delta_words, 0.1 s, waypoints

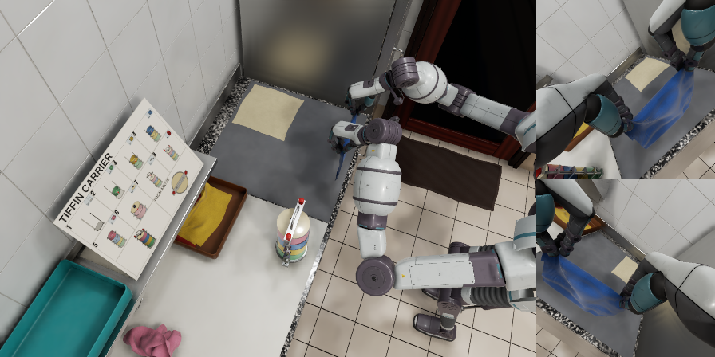R 335 1281 1065, -6 100 2, -97 -6 24, 0, tips 20 46 154, 26 62 154, 7 59 153. L 265 1284 897, -7 100 3, 80 7 -60, 0, tips 22 -44 154, 30 -62 155, 6 -56 152. Base. Camera 1519, 0 86 51, 100 0 0

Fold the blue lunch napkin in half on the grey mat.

R right 0 ccw 1t504526491i503483494m500495498 L down 1 tipaway 0 open 1t501475490i499518493m500504498 B500500500
